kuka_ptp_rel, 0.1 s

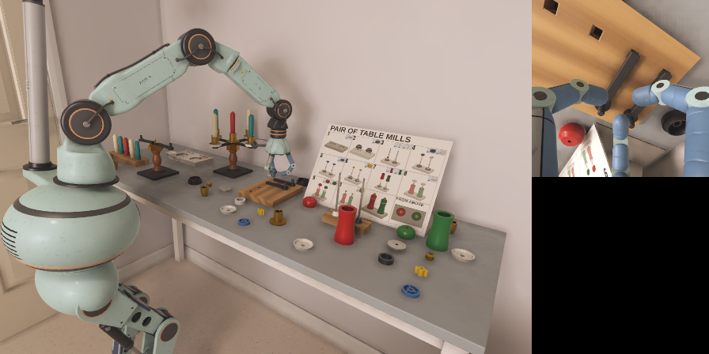R joints 24 44 78 4 50 -27, 527 -249 70, 0 -1 -100, 100 1 0, 29, tips 0 -23 133, 19 11 132, -19 12 132. Torso joints 266. Base. Camera -415 -940 475, 74 58 -33, 63 -78 3

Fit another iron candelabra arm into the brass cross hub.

PTP_REL {A1 -0.03, A2 0.60, A3 -0.06, A4 0.03, A5 -0.52, A6 -0.01}
GRIP(25.3)
SET_thumb({thumb_x 0.0, thumb_y 3.7, thumb_z -1.0})
SET_index({index_x -3.3, index_y -2.1, index_z -1.1})
SET_middle({middle_x 2.0, middle_y -2.2, middle_z -0.9})
